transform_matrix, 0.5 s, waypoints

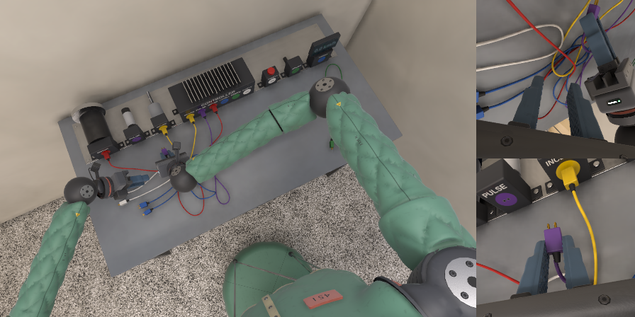R 717 147 66, 72 15 -67, -2 -97 -24, 17. L 650 251 112, -1 -71 -71, -1 -71 71, 28. Base. Camera 317 57 1141, 24 -13 -96, -45 -89 1
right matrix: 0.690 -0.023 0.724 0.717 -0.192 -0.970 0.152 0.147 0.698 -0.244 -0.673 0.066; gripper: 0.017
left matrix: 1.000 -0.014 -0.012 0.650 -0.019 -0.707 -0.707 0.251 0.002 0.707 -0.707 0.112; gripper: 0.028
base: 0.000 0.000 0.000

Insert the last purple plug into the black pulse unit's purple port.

right matrix: 0.691 -0.021 0.722 0.767 -0.015 -1.000 -0.015 0.226 0.722 -0.001 -0.692 0.048; gripper: 0.000
left matrix: 1.000 -0.014 -0.015 0.640 -0.021 -0.707 -0.707 0.366 -0.001 0.707 -0.707 0.113
